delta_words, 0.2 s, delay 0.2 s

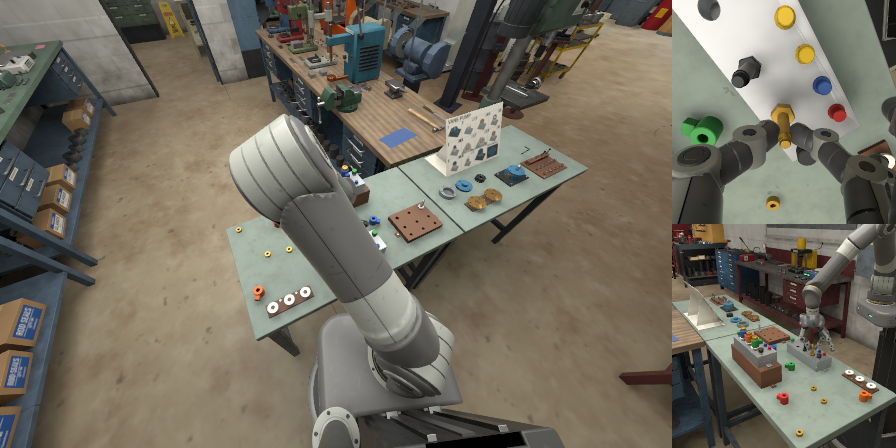R 9 757 456, -1 100 -4, -14 -4 -99, 6, tips 0 -15 175, 30 94 176, 0 14 177, -30 95 176. Base. Camera 867, 0 81 59, 100 0 0

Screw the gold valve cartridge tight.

R up 1 near 1 cw 5 close 6t500522490i500500500m500467481r500500500 B500500500
